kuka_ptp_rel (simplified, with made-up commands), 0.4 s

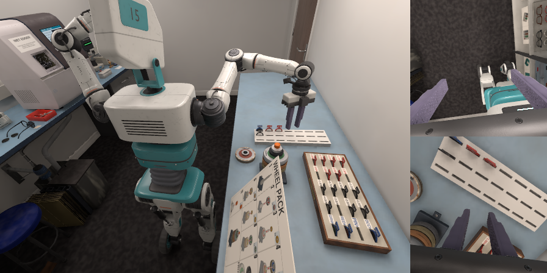R joints 109 8 87 106 68 85 41, 222 -583 138, -5 1 -100, 43 -90 -3, 36. L joints 162 28 -118 84 149 -109 50, 335 163 433, 0 0 -100, 0 -100 0, 128. Torso joints 389. Base. Camera -566 -377 700, 75 22 -62, 20 -97 -11

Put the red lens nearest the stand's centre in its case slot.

R: PTP_REL {A1 -5.30, A2 -8.40, A3 2.98, A4 -2.61, A5 6.20, A6 2.31, A7 26.69}
L: PTP_REL {A1 0.00, A2 -0.09, A3 0.03, A4 -0.04, A5 0.03, A6 0.00, A7 0.04}
